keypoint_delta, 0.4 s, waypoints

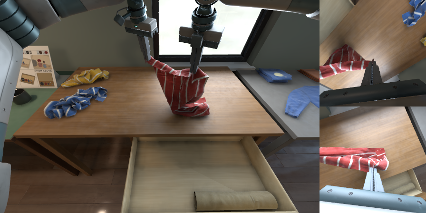R 143 247 464, 9 97 22, 88 2 -47, 2. L -62 248 586, 10 97 23, -86 -3 52, 3. Base. Head 0 45. Camera 1329, 0 71 70, 100 0 0

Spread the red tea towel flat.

R501454545500492524496492536 L462454486489492523503492533 B500499500 E500499
